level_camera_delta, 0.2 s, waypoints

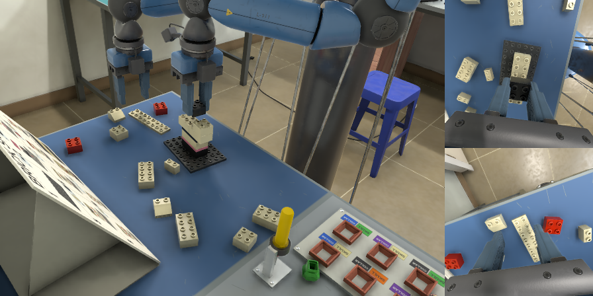R -194 478 848, 0 100 0, 83 0 56, 52. L -29 416 708, 0 100 0, 83 0 56, 31. Base. Camera 539, 4 59 80, 100 -7 0

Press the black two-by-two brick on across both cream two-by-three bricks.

R500501500500499500500 L498515500500501501469 B500500500
